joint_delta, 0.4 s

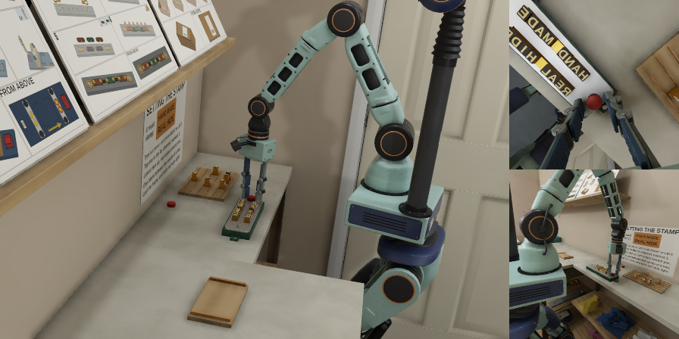R joints -9 25 -1 123 1 31 111, 421 51 869, 0 0 -100, 97 -24 0, 37. Torso joints 345. Base. Camera -293 1864 1665, 34 -87 -35, -91 -40 10

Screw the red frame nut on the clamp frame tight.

R612507630494393510064500 B500500500
